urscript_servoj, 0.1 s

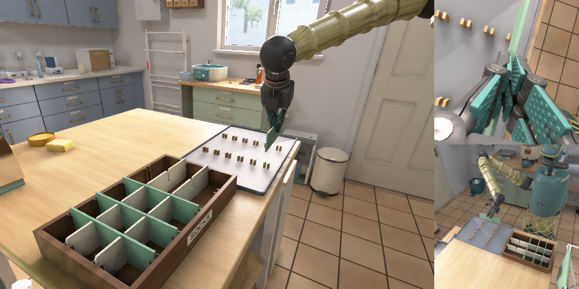R joints 143 44 42 120 102 89 141, 632 -315 993, 6 -45 -89, -99 -12 0, 3. Torso joints 513. Camera 401 371 1226, 50 -76 -41, -83 -56 3
servoj([2.4898, 0.7601, 0.7266, 2.0886, 1.7725, 1.5585, 2.4632])
rq_move(247)
set_torso([0.513])

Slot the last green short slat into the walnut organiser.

servoj([2.4845, 0.7066, 0.7959, 2.0739, 1.7761, 1.5498, 2.3574])
rq_move(255)
set_torso([0.512])
